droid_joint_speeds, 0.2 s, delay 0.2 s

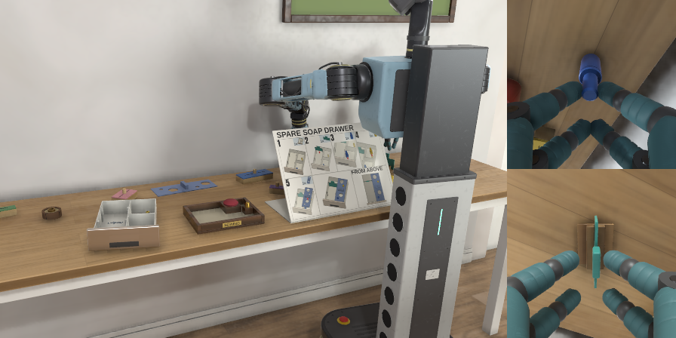R joints 86 46 -105 99 84 -73 -68, 475 -200 103, 0 0 -100, -52 85 0, 18, tips 19 -17 131, 19 17 131, -19 17 131, -19 -17 131. L joints 75 36 -96 79 -96 63 74, 548 154 62, 9 -15 -98, 87 50 0, 10, tips 19 12 131, 19 -14 131, -19 -7 131, -19 6 131. Torso joints 657. Base. Camera -1317 928 669, 91 -28 -32, -29 -96 2

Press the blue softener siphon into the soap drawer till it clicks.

[-0.17, -0.09, -0.03, -0.16, -0.10, 0.15, -0.02, 0.92, 0.000, 0.013, 0.000, 0.000, -0.011, 0.000, 0.000, -0.011, 0.000, 0.000, 0.011, 0.000, 0.00, 0.00, 0.00, 0.00, 0.00, 0.00, 0.00, 1.00, 0.000, 0.000, 0.000, 0.000, 0.005, -0.003, 0.000, 0.010, -0.006, 0.000, -0.005, -0.001, 0.000, 0.000, 0.000, 0.00]
